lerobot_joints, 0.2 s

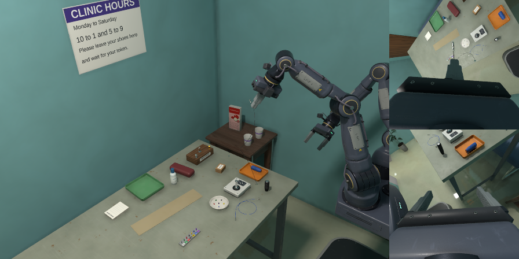R joints -10 27 -15 123 67 38 57, 418 -65 953, 22 72 -65, 89 -42 -16, 110. L joints -37 26 -92 35 22 98 103, 469 433 1380, 42 24 -87, -54 -71 -46, 0. Torso joints 519. Base. Camera -258 1448 1994, 64 -58 -50, -70 -71 -7
{"right_j1.pos": -10.2, "right_j2.pos": 26.6, "right_j3.pos": -15.2, "right_j4.pos": 123.3, "right_j5.pos": 66.9, "right_j6.pos": 38.0, "right_j7.pos": 56.9, "right_grip.pos": 100, "left_j1.pos": -36.7, "left_j2.pos": 26.0, "left_j3.pos": -91.9, "left_j4.pos": 35.4, "left_j5.pos": 21.8, "left_j6.pos": 98.3, "left_j7.pos": 102.9, "left_grip.pos": 0, "t1.pos": 519.5, "forward.pos": 0.0, "left.pos": 0.0, "turn_left.pos": 0.0}

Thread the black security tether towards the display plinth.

{"right_j1.pos": -10.2, "right_j2.pos": 26.6, "right_j3.pos": -15.2, "right_j4.pos": 123.3, "right_j5.pos": 66.9, "right_j6.pos": 38.1, "right_j7.pos": 56.9, "right_grip.pos": 100, "left_j1.pos": -36.6, "left_j2.pos": 26.0, "left_j3.pos": -91.8, "left_j4.pos": 35.4, "left_j5.pos": 21.8, "left_j6.pos": 98.3, "left_j7.pos": 102.9, "left_grip.pos": 0, "t1.pos": 519.5, "forward.pos": 3.3, "left.pos": -3.3, "turn_left.pos": 0.1}
